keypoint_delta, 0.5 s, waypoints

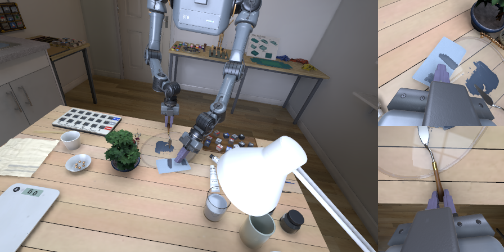R -37 599 802, 0 100 -8, -100 -1 -10, 16. L 31 595 540, -48 77 -41, -65 1 76, 0. Base. Camera 616, 8 59 80, 99 -13 0

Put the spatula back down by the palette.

R501501501513500501485499498 L500503502497502505503502498 B500500500
